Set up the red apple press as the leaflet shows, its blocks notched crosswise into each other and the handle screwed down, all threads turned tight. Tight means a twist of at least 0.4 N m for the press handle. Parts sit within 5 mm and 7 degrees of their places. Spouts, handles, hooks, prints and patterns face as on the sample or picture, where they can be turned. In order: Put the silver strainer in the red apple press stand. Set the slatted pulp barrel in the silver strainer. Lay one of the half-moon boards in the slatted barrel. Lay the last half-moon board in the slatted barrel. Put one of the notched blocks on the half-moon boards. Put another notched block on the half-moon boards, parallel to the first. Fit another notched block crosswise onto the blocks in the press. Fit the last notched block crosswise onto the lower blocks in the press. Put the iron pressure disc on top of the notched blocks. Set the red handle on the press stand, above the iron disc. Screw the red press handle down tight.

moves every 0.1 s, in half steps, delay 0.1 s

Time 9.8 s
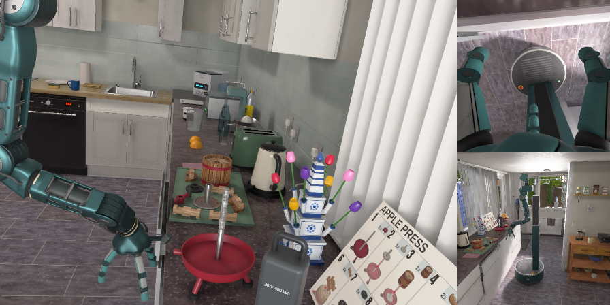C518 R456665463509600497455501411148t500416653i573542653m427542653e383581446

hold
R500488508503500503500t500506500i495497500m505497500
R498472520509500505500t500512500i490494500m510494500
R500452535516502509500t500511500i490494500m510494500
R502436549522504511500t500509500i491495500m509495500
R513426559526506512500t500506500i491495500m509495500
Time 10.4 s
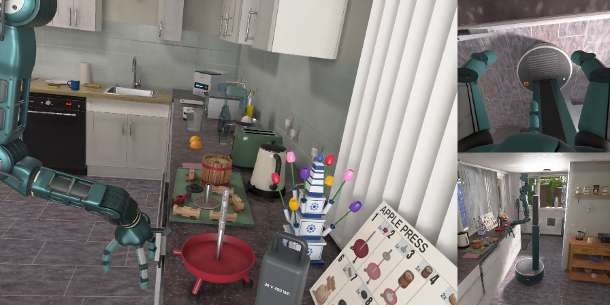C518 R456656470503600507453508412125t500429653i561535653m439535653e383581446

R522424565528508513500t500505500i491495500m509495500
R535426569528510513500t500505500i491495500m509495500
R544432574526512510500t500507500i491495500m509495500
R552442577527514508500t500508500i490494500m510494500
R555450580527514508500t500508500i490494500m510494500
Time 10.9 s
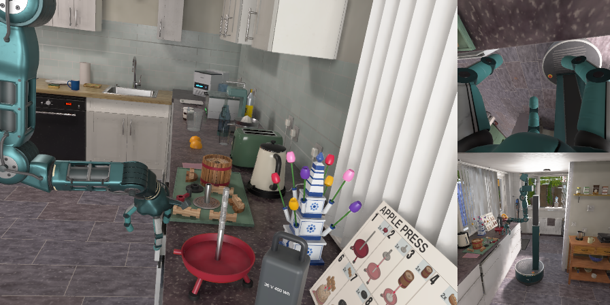C518 R465638489496595531444523420096t500439653i547527653m453527653e393583446

R556458584525512508500t500508500i490494500m510494500
R557464588521512506500t500508500i490494500m510494500
R554468590519514506500t500508500i489494500m511494500
R552472591520514504500t500510500i489494500m511494500
R551474593520514502500t500512500i495497500m505497500
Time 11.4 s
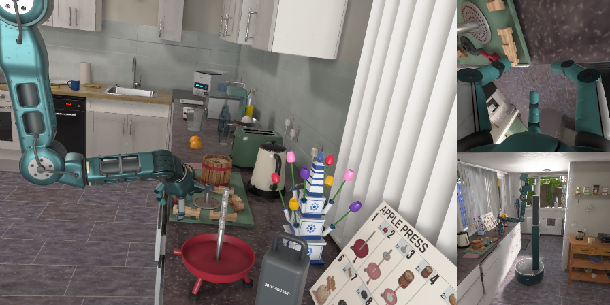C518 R479628513494587549434533433063t500453653i532518653m468518653e408582451

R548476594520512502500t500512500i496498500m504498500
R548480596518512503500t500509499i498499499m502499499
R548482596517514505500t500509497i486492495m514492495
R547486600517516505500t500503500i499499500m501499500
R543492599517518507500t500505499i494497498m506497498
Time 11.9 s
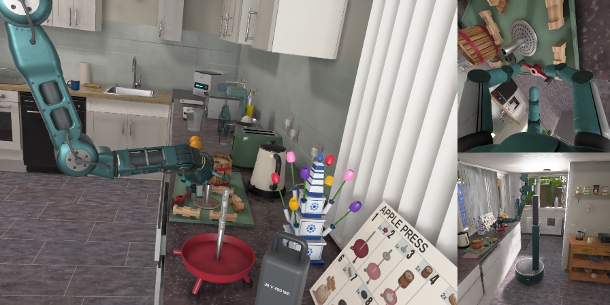C518 R492623539497578563425540447038t500468651i522513651m478513651e423578461

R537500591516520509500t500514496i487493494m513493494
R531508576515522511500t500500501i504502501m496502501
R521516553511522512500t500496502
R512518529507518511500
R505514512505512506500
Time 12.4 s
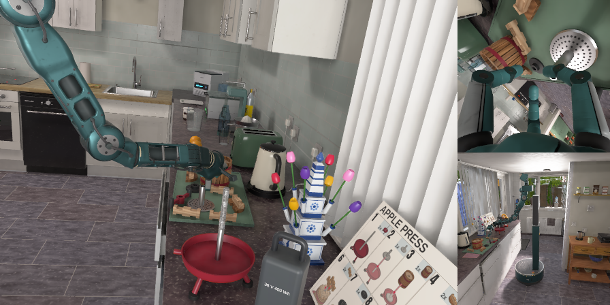C518 R499625557502570571413536467044t500469652i526515652m474515652e431572472

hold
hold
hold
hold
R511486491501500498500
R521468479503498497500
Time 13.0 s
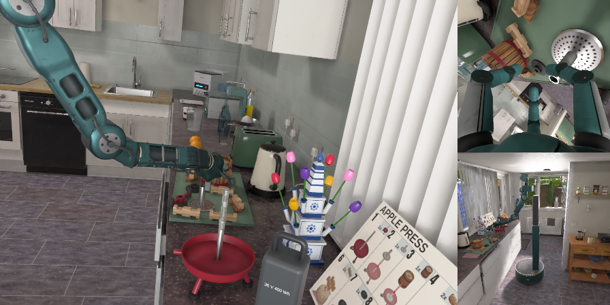C518 R500625557503569572412536469045t500469652i527515652m473515652e431572472

R512450466504496495500
R491450462505494497500
R468484474
R456526493499500502500
R465548506494504505500
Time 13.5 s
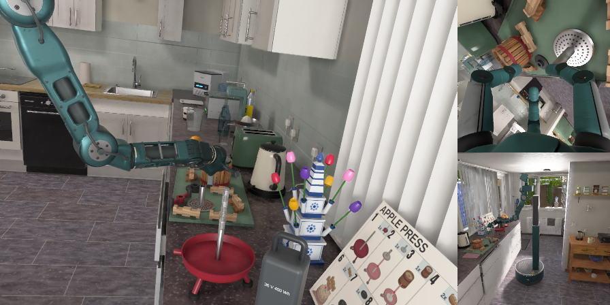C518 R497618550502567574414539467045t500469652i527515652m473515652e426576465

R483546509494506505500
R496528507
R499512502
hold
hold
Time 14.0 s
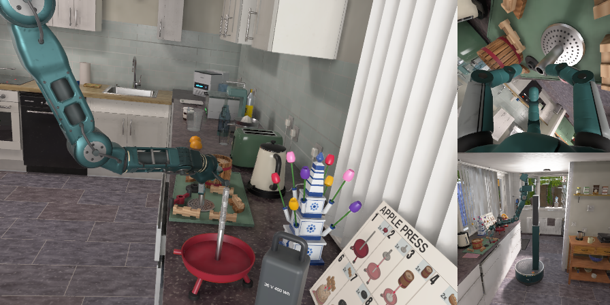C518 R494626551503570572412536469045t500469652i527515652m473515652e425576466

hold
hold
R501518502
R501536502
R502542501
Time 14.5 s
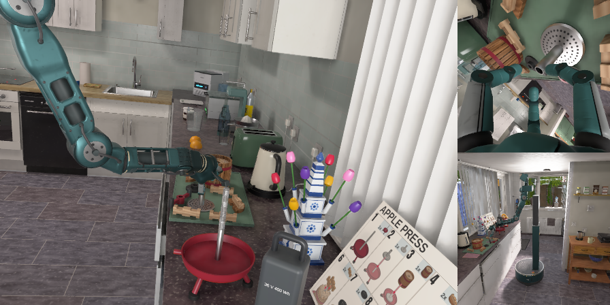C518 R494628551503570572412536469045t500469652i527515652m473515652e426576467

R500538500
R500534500
R500526500
R500514500
hold
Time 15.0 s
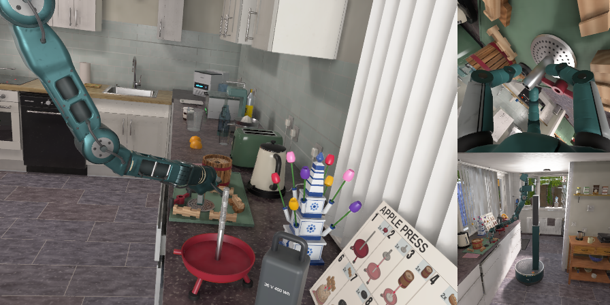C518 R494637551503570572412536469045t500469652i527515652m473515652e429574469

hold
Rt500503500i498499500m502499500
Rt500508500i493496500m507496500
Rt500512500i490494500m510494500
Rt500512500i490494500m510494500
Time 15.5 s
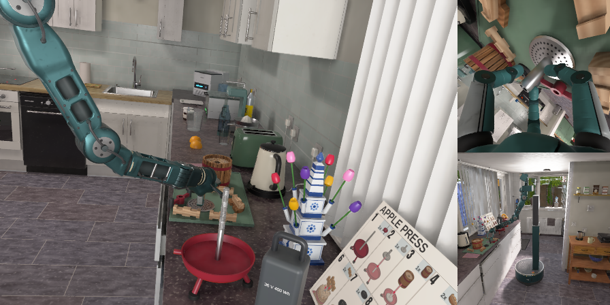C518 R494637551503570572412536469032t500476653i521512652m479512652e429574469

Rt500502499i498499499m502499499
Rt500502498i495497497m505497497
Rt500504497i493496496m508495496
Rt500507497i491495496m509495496
Rt500507497i491495496m510494495
Rt500507497
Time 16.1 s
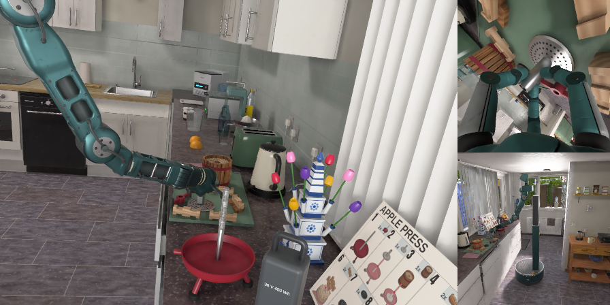C518 R494637551503570572412536469023t500481651i517510651m482510652e429574470

R501500498
hold
hold
R500488500
R500474500
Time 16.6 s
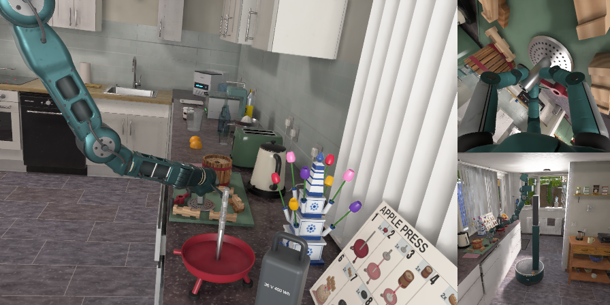C518 R494636551503570571412536468022t500481651i516510651m482510652e429574469

R500462500
R498462499t500505499i501500501m505496498
R498472499t500505498i502501501m505495497
Rt500506498i501500501m507494497
Rt500507497i498498499m508493496
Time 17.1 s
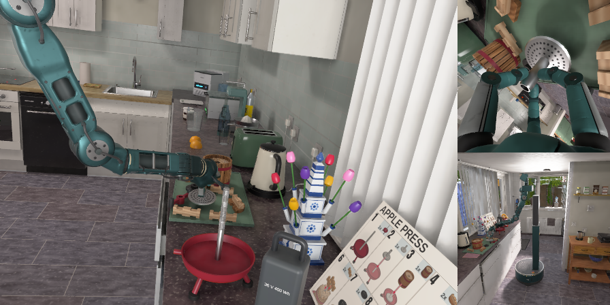C518 R494629551503570572412536469020t500481652i514508650m483510652e426576467

Ri497497499m509492496
R500498500i497498499m508492495
R502490499498494499500i498498499m508492495
R505482497492488498500t500508496i499498499m508492495
R512476489484484497500i499498499m508491495
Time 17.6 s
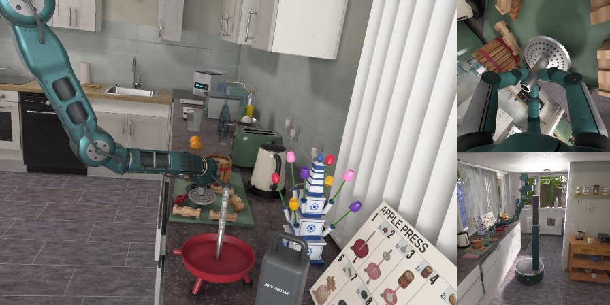C518 R494628551501571570414536464020t500481652i514508650m483510652e427575468

R517470478480480498500i499498499m508491495
R526452456481482500500i499498500m508491495
R530436436487486502500i499498500m508491495
R531430420493492502500i499498500m508491495
R528430415i500498500m508490495
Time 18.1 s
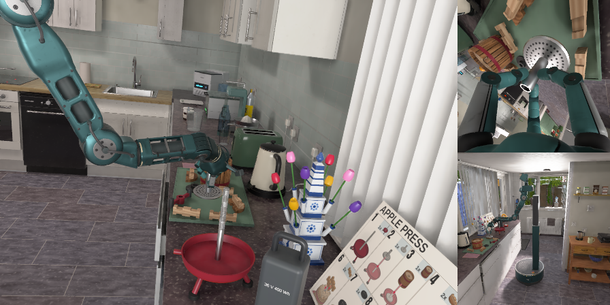C518 R501615538492580559420530449019t500481651i514508651m483510652e432574465

R523432411499496502500i500499500m508490495
R521430410500496500500i500499499m508490495
R519432412500496500500i500499499m507490495
R519434412500496500500i500499500m507490495
R517434411500496500500i500499500m508490495
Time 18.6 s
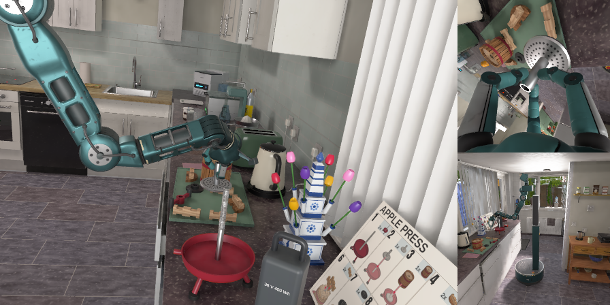C518 R506598515490580559421530446020t500481651i514508650m483510652e436574456

R516432409502496501500t499508497i500499500m508490495
R514432408501496502500i500499500m508490495
R513434410499496502500t499508497i500499500m508490495
R511436409t499508496i501499500m508490494
R510436407500498500500t499508496i501499500m508490495
